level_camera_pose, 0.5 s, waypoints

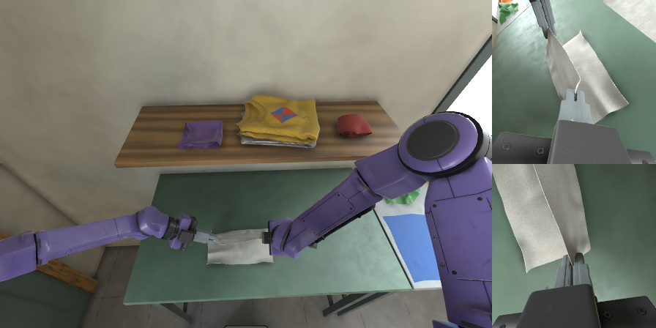R 81 690 296, -13 91 39, -2 -40 92, 5. L -113 684 290, 82 57 2, -38 57 -73, 2. Base. Head 0 48. Camera 753, 0 74 67, 100 0 0
R520673324487591539498460592005 L472671323582557502462557427002 B500500500 E500500

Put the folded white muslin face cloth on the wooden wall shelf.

R521677319486589543498457590000 L472676316579561502447570453000
